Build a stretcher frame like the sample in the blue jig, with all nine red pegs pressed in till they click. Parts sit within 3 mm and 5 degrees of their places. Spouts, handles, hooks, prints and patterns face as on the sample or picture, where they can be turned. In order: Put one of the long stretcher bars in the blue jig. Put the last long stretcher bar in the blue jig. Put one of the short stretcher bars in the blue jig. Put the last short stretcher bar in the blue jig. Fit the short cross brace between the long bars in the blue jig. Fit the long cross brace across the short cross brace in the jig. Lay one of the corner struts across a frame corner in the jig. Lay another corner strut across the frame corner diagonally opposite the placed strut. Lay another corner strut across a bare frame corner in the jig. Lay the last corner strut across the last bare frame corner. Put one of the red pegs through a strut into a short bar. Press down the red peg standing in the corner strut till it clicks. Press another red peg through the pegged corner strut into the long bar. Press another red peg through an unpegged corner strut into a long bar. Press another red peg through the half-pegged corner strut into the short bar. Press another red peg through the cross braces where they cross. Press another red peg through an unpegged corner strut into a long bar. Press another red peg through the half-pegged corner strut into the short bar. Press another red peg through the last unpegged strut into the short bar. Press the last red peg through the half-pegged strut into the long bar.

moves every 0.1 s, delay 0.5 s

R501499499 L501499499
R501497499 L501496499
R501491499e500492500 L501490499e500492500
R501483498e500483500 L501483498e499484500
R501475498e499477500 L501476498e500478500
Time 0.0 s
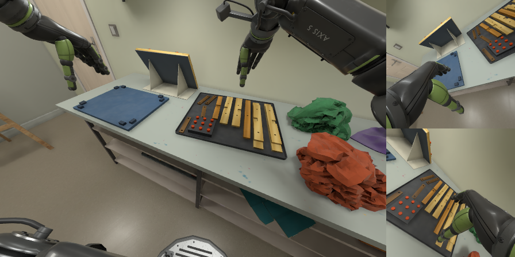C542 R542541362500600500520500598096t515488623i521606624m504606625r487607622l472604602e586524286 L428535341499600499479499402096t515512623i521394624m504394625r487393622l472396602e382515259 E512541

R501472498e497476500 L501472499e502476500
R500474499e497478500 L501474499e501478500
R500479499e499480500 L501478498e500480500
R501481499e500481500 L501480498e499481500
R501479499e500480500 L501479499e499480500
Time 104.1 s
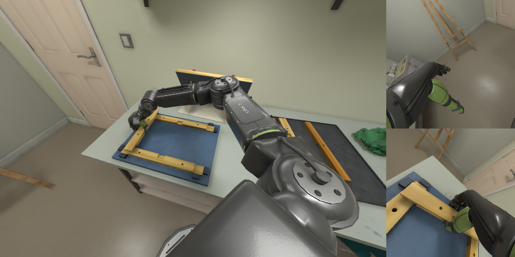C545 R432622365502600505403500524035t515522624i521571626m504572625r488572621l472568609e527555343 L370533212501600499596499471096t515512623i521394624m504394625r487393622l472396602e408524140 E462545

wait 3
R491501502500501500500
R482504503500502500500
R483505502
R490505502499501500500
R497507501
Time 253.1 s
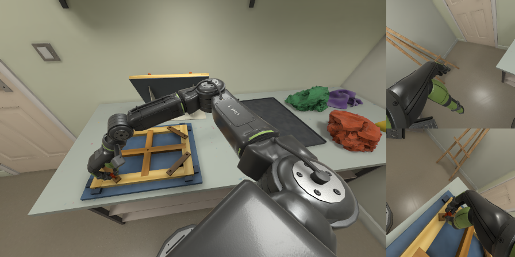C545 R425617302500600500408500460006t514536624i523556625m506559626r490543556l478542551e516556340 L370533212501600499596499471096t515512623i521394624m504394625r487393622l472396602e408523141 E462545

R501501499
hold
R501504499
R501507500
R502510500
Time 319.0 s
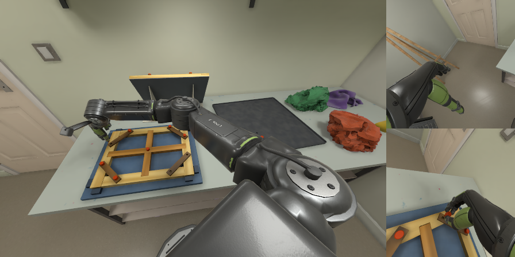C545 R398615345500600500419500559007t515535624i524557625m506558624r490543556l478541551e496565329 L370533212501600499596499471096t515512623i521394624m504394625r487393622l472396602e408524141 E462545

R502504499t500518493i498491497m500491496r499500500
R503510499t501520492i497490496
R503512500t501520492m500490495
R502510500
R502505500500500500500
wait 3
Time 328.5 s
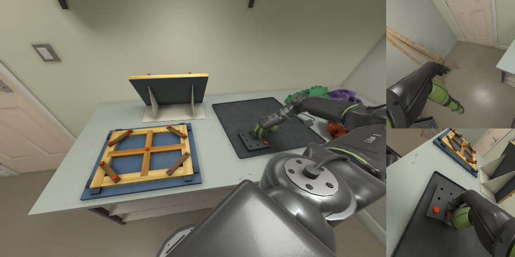C545 R591628360500600500400500499009t515534624i524557626m507560625r490540566l479539560e613551296 L370533212500600499596499471096t515512623i521394624m504394625r487393622l472396602e407524141 E462545

R492478498t501511497m500494498r500500497l500500498
R484472496l500500498e505499487
R470472491500499500500r500501497l500501498e505498487
R456477487500498500500l500501498
R448485485500498500500
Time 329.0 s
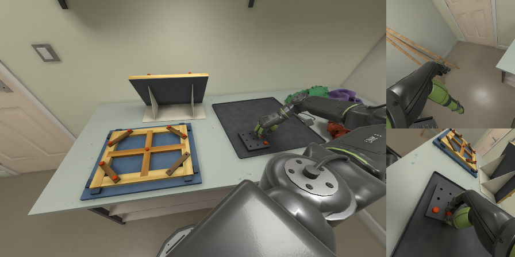C545 R591626361500600500400500499008t515536624i524557625m506560625r490540561l479540555e613551296 L370533212500600499596499471096t515512623i521394624m504394625r487393622l472396602e407524141 E462545

R446491485500498500500
R446495485500498500500t501512496i499494498m500493497r499501499l500501499
R446498485499498501500
R446500485500498501500t501513496i498494498r500502499
R446500484500498501500
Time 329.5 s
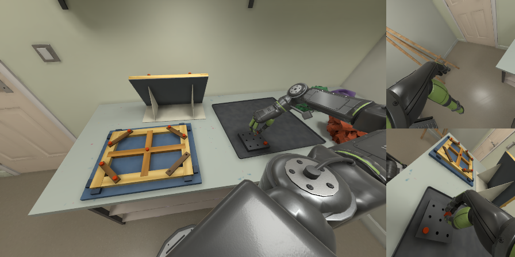C545 R576614356500600500400500497008t515536624i524557625m506560626r490541557l479540552e615550290 L370533212500600499596499471096t515512623i521394624m504394625r487393622l472396602e406524141 E462545

R446499484500498501500i498493498
R446499485500498500500
R446500485500498500500
R446500485500498501500
R446500484500498501500
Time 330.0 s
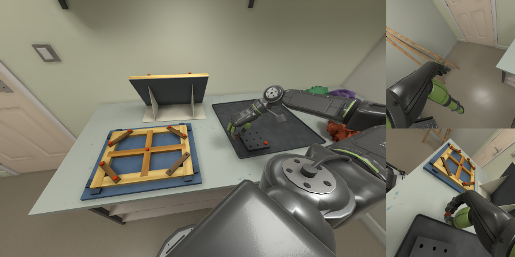C545 R548612347500600500400500493007t515536624i524557625m506560626r490542556l478541551e614548293 L370533212500600499596499471096t515512623i521394624m504394625r487393622l472396602e407524141 E462545

R447499484500498500500
R451500486500498500500
R457501488t501511496i499494498
R465501489500499501500t500509497i499496498m500494497
R473501492500499501500
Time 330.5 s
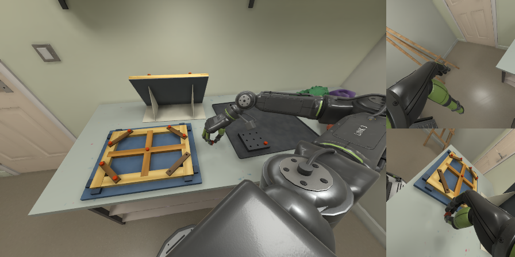C545 R519612339500600500401500489007t515536624i524557626m506560626r490543556l478541551e608550306 L370533212500600499596499471096t515512623i521394624m504394625r487393622l472396602e407524141 E462545

R482502495
R489503497m499495498
R495504498
R499504499
hold
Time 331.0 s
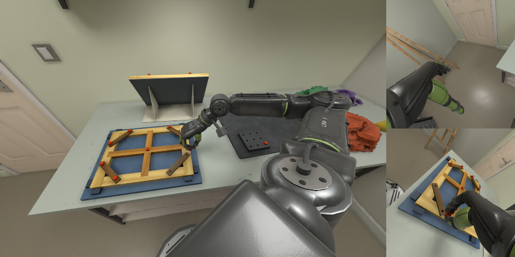C545 R497613331500600500401500486008t515535624i524557625m507559625r490543556l478541551e595557323 L370533212501600499596499471096t515512623i521394624m504394625r487393622l472396602e407524141 E462545

Rt501510497i499495499m500494498
hold
R500499501500499500500i499495498
Rm500494497
hold
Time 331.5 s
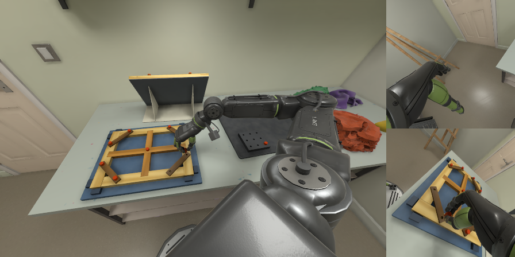C545 R492615330500600500401500486008t515536624i523557625m506559625r490543556l478541551e590559327 L370533212501600499596499471096t515512623i521394624m504394625r487393622l472396602e407524141 E462545

R500500500
hold
hold
hold
hold
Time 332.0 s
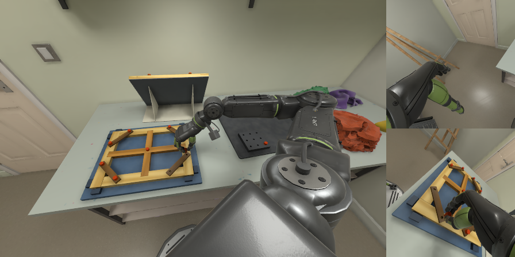C545 R492615330500600500401500485008t516535624i523557625m506559625r490543556l478541551e590559327 L370533212501600499596499471096t515512623i521394624m504394625r487393622l472396602e407524141 E462545

hold
Rt499510497m500495498
hold
R501499500
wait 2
Rt500511496m500494497
hold
R501501500t500514495i499494498m500493496
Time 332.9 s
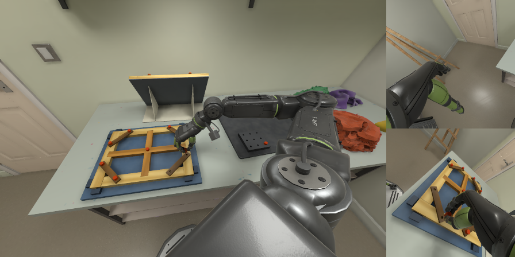C545 R492615330500600500401500485008t515535624i523557625m506559625r490543556l478541551e590559327 L370533212501600499596499471096t515512623i521394624m504394625r487393622l472396602e407524141 E462545

R502505501t501519493i499491497m500490495
R502510501i498491497
R501512501t501520493i498491497
R501511500
R500506500t501520492m499489495
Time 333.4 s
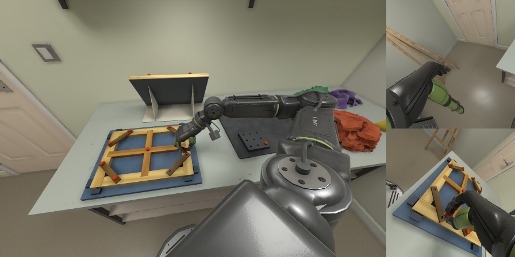C545 R493615330500600500401500485007t515536624i523557625m506559625r490543556l478541551e590559327 L370533212501600499596499471096t515512623i521394624m504394625r487393622l472396602e407524141 E462545

R500502500
Rt501521492i498490496
hold
hold
R500504501
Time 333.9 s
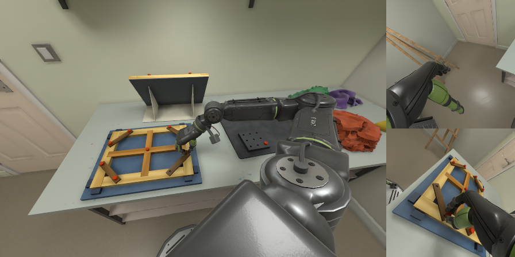C545 R493620330500600500401500485007t515536624i524557625m507559625r490543556l478541551e590560327 L370533212501600499596499471096t515512623i521394624m504394625r487393622l472396602e407524141 E462545

R500507501
R500510501
R501510501
R502511501
R502513501
R502511501
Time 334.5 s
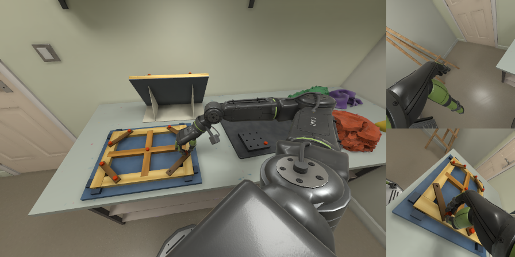C545 R493620331500600500401500485006t515537624i524556625m506559625r490543556l478541551e590560327 L370533212501600499596499471096t515512623i521394624m504394625r487393622l472396602e407524141 E462545

Rt503522492
hold
hold
R502507501t501511496i499495498m500495498
R502504501t499500500i500499500m500499500
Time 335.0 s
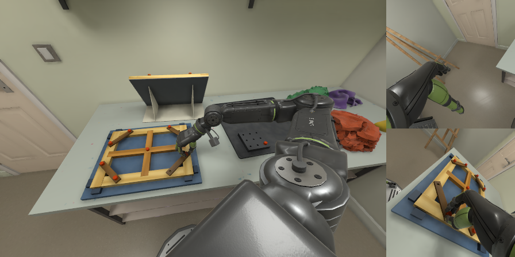C545 R493623331499600500401499485006t515537624i524556625m506559624r490543556l478541551e590561327 L370533212501600500596499471096t515512623i521394624m504394625r487393622l472396602e407524141 E462545

R501503501t500498500i500502500m500502500
R501500501t500496500i500504500m500504500
R502495501t500496500i500505500m500504500
R503489501
R509483502
R519481504t500498500i500501500m500499500r500499502l500499501
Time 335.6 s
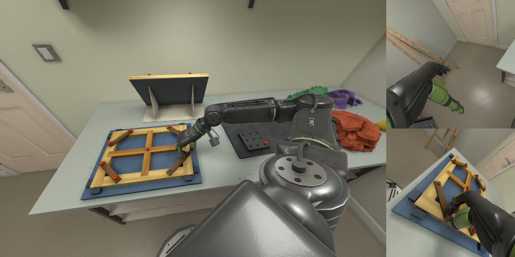C545 R493623331499600500401499485008t515536624i524557625m506560625r490543556l478541551e590561327 L370533212501600500596499471096t515512623i521394624m504394625r487393622l472396602e407524141 E462545

R534485507i500502500m500499500r500498504l500499503
R546491509t500498500r500499503l501498506
R552497510r500499506e531484464
R553498511m500501500e527488464
R553499511l500500502e523491464
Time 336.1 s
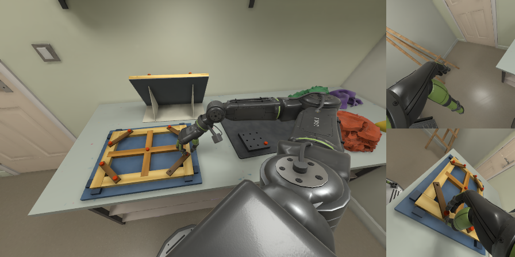C545 R496618331500600500401500485016t515532624i524562625m506564625r490543556l478541551e592559325 L370533212501600499596499471096t515512623i521394624m504394625r487393622l472396602e407524141 E462545

R553499511r500500502l500500502
R553501511r500500502
R552500511500500499500l500500502
R552500511r500500502
R552500511
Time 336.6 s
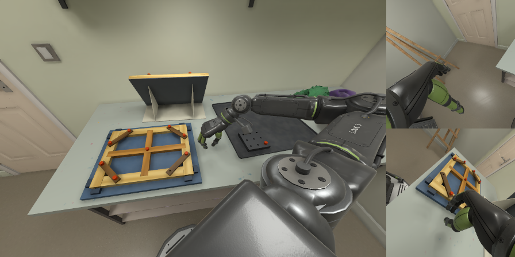C545 R521614336499600500401499485019t515530624i524564625m506564625r490541563l479539557e607551309 L370533212500600500596499471096t515512623i521394624m504394625r487393622l472396602e407524141 E462545

R552500511
R552500511499500499500e504502488
R551500511e503503491
R550501511e502503494
R546505510
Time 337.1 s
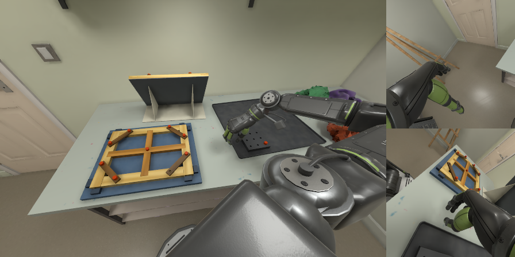C545 R549615342499600500401499485019t515530624i524564625m506564625r491541566l478539560e615547292 L370533212500600500596499471096t515512623i521394624m504394625r487393622l472396602e407524141 E462545

R539509509
R530511507
R522510505
R516508503
R511506503
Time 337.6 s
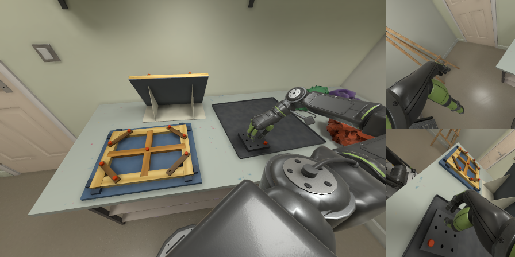C545 R577615348499600500401499486019t515530624i524564625m506564625r491541566l478539560e617548286 L370533212500600500596499471096t515512623i521394624m504394625r487393622l472396602e407524141 E462545

R506504502
R503501502
R501500501
hold
hold
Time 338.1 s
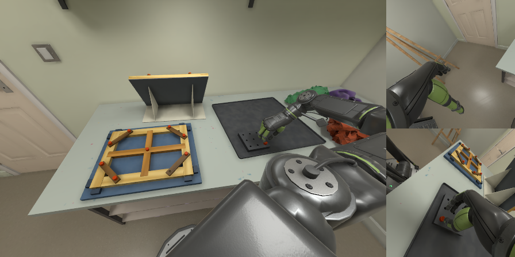C545 R591621351500600500401500485019t515530624i524564625m506564625r491541566l478539560e616549288 L370533212500600500596499471096t515512623i521394624m504394625r487393622l472396602e406524141 E462545

hold
hold
hold
R498499500
hold
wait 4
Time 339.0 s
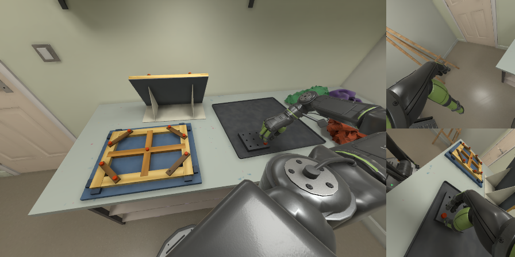C545 R593622351500600500401500485019t515530624i524564625m506564625r491541566l478539560e616550289 L370533212500600500596499471096t515512623i521394624m504394625r487393622l472396602e407524141 E462545

hold
R499502501
R499506500
R499511500
R499513500
R499510501
R499505501t500504500i499496500m500496500
R499502500
R499501500m500496500
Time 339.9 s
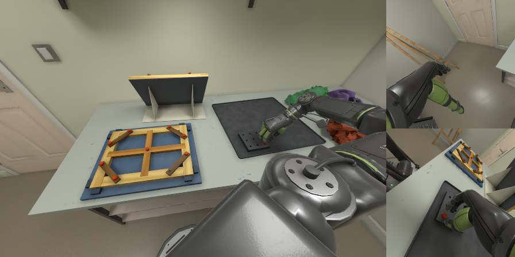C545 R592623351500600500401500485019t515530624i524564625m506564625r491541566l478539560e616550289 L370533212500600499596499471096t515512623i521394624m504394625r487393622l472396602e407524141 E462545

Rt500503500i500496500m500496500
Rt500503500m500496500
Rt500499500i500496500m500498500
Rt500503500i500500499
Rt501509498i499498499m500497499r500500498l501500498
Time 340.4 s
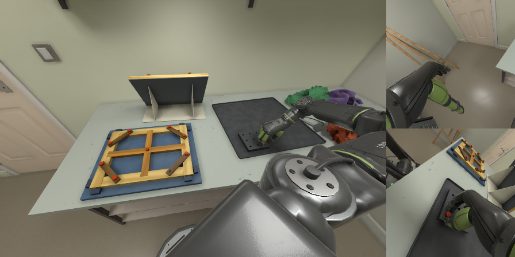C545 R592628351500600500401500485014t515532624i524561625m506562625r491541566l478539560e615551290 L370533212500600499596499471096t515512623i521394624m504394625r487393622l472396602e407524141 E462545

Rt502514495i499496498m500495497r499500497
Rt502514495i499494498m500494497l501500497
R499494501i499492498m500493497r500500497
R498487500t501512496r500500497l501500497
R493478498
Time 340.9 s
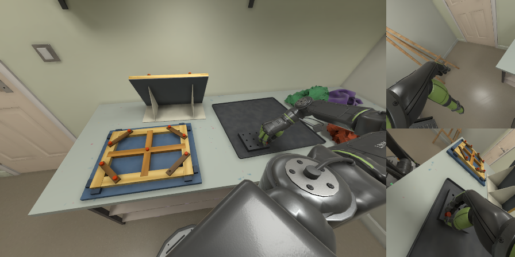C545 R592628351500600500401500485011t515532625i524558625m506559625r491541566l478539560e615551291 L370533212500600500596499471096t515512623i521394624m504394625r487393622l472396602e407524141 E462545

R485472496500499500500r500500497l500500498
R471472491500496500500m499493497l500500498
R458477486500494500500
R451484484500494500500r500501497l500501498
R449491484500494500500
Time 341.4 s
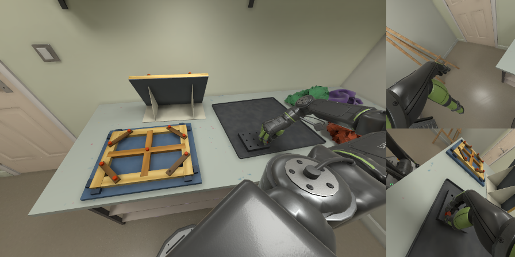C545 R592625351500600500401500486008t516536624i524558625m507559625r490541562l479539556e616550290 L370533212500600499596499471096t515512623i521394624m504394625r487393622l472396602e406524141 E462545

R448496483499493500500
R447499483499493501500
R447499483500494501500t500513496r499501499l500501499
R448499483500494501500
R448500483500493500500
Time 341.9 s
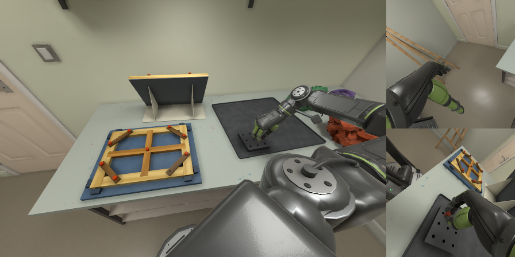C545 R576613345500600500402500478007t515535624i524558625m506558625r490541559l479540553e617547285 L370533212500600499596499471096t515512623i521394624m504394625r487393622l472396602e407524141 E462545

R447500483500493500500
R447499483500493501500
R448500483500493501500
R448500483500494501500
R448499482500494501500
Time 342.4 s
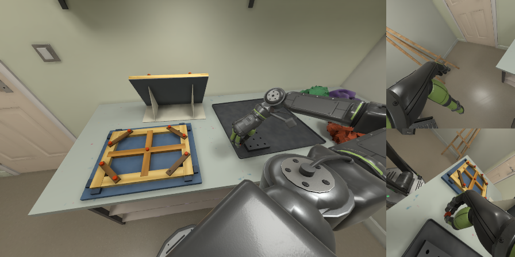C545 R549612336500600500406500467007t515535624i524557625m506558625r490542556l478541551e615547291 L370533212500600499596499471096t515512623i521394624m504394625r487393622l472396602e407524141 E462545

R448499482500493500500
R448500483500493500500
R448500483500494501500
R448500483500494501500e455512537
R453500484500494501500
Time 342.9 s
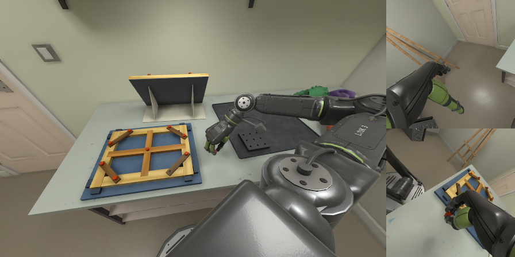C545 R521612326500600500411500455007t515535624i524557625m506558625r490542556l478541551e607551308 L370533212500600499596499471096t515512623i521394624m504394625r487393622l472396602e407524141 E462545

R459500486500495500500
R468501488500496500500
R475501492500497501500
R484502494500498501500
R490503496
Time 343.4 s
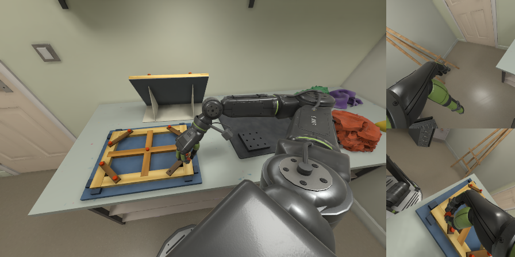C545 R493612316500600500417500444007t515535624i524557625m506558625r490542556l478541551e586559330 L370533212500600499596499471096t515512623i521394624m504394625r487393622l472396602e407524141 E462545

R496504498500499501500
R499503500
R501502501
hold
hold
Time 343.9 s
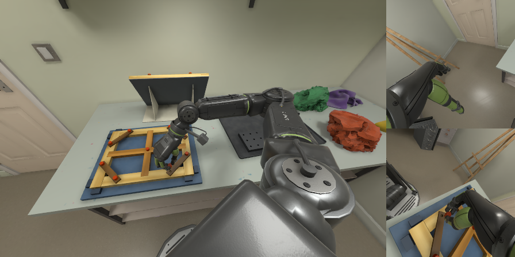C545 R477613310500600500421500438007t515535624i524557625m506558625r490542556l478541551e569563339 L370533212501600499596499471096t515512623i521394624m504394625r487393622l472396602e407524141 E462545

hold
hold
hold
R502499499
hold
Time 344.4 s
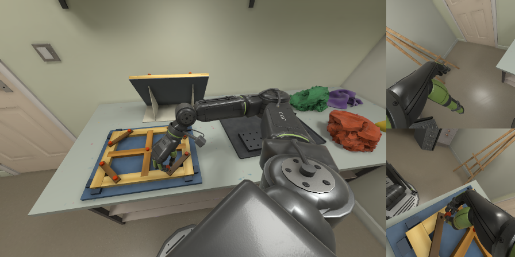C545 R476615310500600500422500438007t515535624i524557625m506558625r490542556l478541551e567564339 L370533212501600499596499471096t515512623i521394624m504394625r487393622l472396602e407524141 E462545

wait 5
R502505500t502519493i498490496m500490496r500501500
R503510500t503520492i498489495m500490495
R503512500t503521492m500489495r500501499
R502510500i497489496m499489495
R501506500t502521492
hold
hold
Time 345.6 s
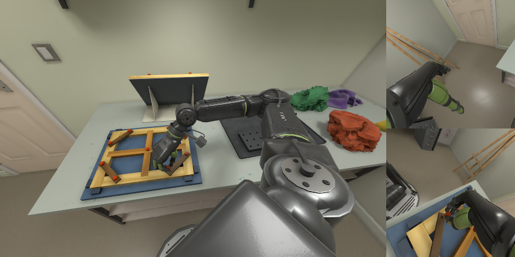C545 R476615310500600500422500438007t515536624i524557625m506558625r490542556l478541551e568564339 L370533212501600499596499471096t515512623i521394624m504394625r487393622l472396602e407524141 E462545

R501501500
R501502500
R501504500
R501507500
R502510501500500499500
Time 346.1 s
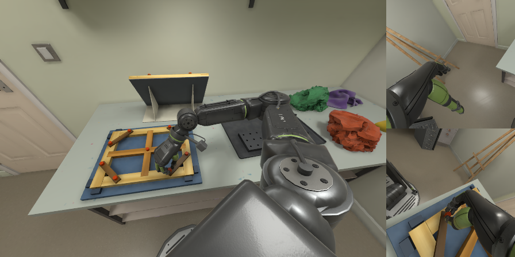C545 R477619310500600500422500438006t515536624i523557625m506558625r490543556l478541551e568565339 L370533212501600499596499471096t515512623i521394624m504394625r487393622l472396602e407524141 E462545

R502511501
R502511501
R502513502
R503513502
hold
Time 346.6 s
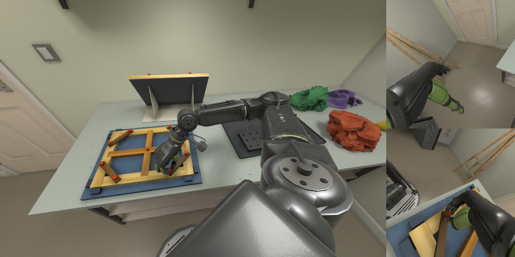C545 R477620309499600500422500438006t515536624i523557625m506557625r490543556l478541551e568566339 L370533212501600500596499471096t515512623i521394624m504394625r487393622l472396602e407524141 E462545

hold
R502506501t502516494i499493497m500492496
R502504501t501506498i500497499m500497499e499496501
R502502501t500499500i500501500m500501500e499496501
R502500501t500497500i499503500m500503500
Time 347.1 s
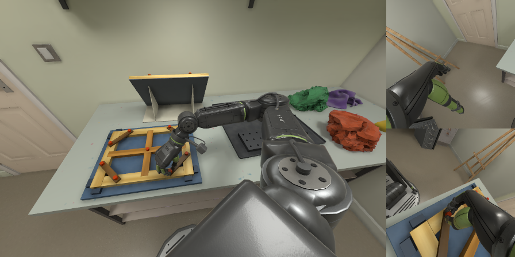C545 R477623310499600500422500438006t515536624i523557625m506558625r490543556l478541551e568567339 L370533212501600500596499471096t515512623i521394624m504394625r487393622l472396602e407524141 E462545

R502495500t500495500i500505500m500505500
R501489500t500499500i499500500m500501500
R502478501t500493500i500507500m500506500r500499501l500499501
R504469504t500482500i500518500m500518500r500499502l501498503
R514465511t500479500i501523500m500522500r500498506l501498505
R524464519t500484500r500499504
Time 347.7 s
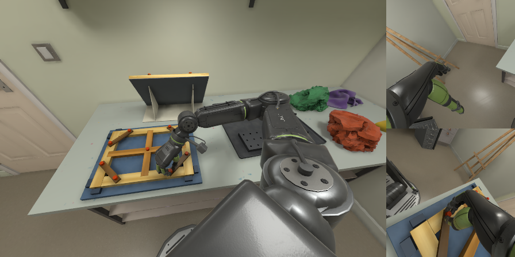C545 R478622310500600500422500438010t515534624i524559625m506559625r490543556l478541551e568565339 L370533212501600499596499471096t515512623i521394624m504394625r487393622l472396602e407524141 E462545

R530464523i500508500
R530464524r500498503l500500502
R527468522r500498503
R523474518r500499503l500500502
R516482513r500500502
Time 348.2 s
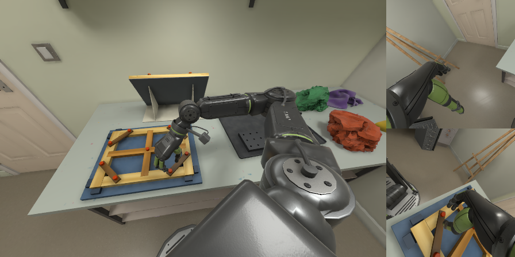C545 R480611312500600500422500438044t515518624i524576625m506577625r490541559l479539554e572561338 L370533212501600499596499471096t515512623i521394624m504394625r487393622l472396602e407524141 E462545

R510488508l501500502
R504494504r500501501
Rr500501501
hold
R500500500
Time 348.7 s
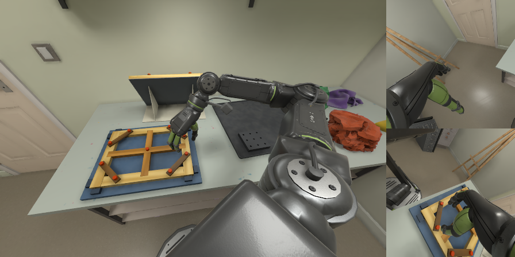C545 R495593323500600500422500438060t515510624i524584625m506584625r490539564l478539557e585555331 L370533212501600499596499471096t515512623i521394624m504394625r487393622l472396602e407524141 E462545

hold
hold
hold
hold
hold
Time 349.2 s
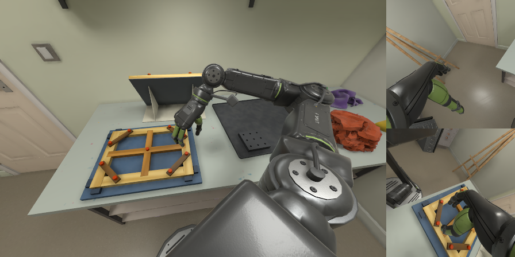C545 R497590325500600500422500438060t515510624i524584625m506584625r490540566l479539559e586554330 L370533212501600499596499471096t515512623i521394624m504394625r487393622l472396602e407524141 E462545

hold
hold
R500500501
hold
hold
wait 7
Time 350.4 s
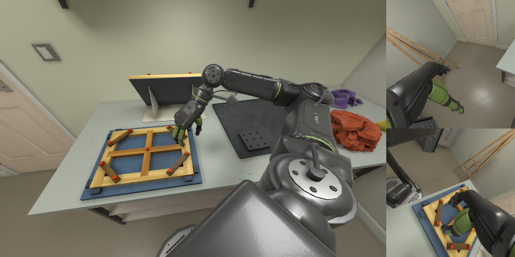C545 R497590325500600500422500438060t515510624i524584625m506584625r490540566l479539559e586554330 L370533212501600499596499471096t515512623i521394624m504394625r487393622l472396602e407524141 E462545

hold
hold
hold
hold
hold
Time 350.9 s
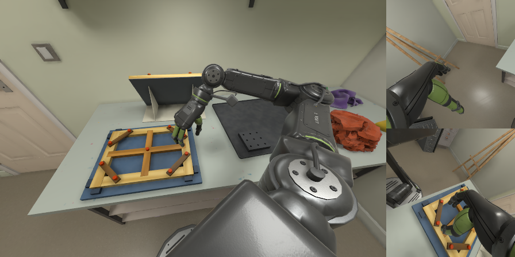C545 R497590325500600500422500438060t515510624i524584625m506584625r490540566l479539559e586554330 L370533212501600499596499471096t515512623i521394624m504394625r487393622l472396602e407524141 E462545

done
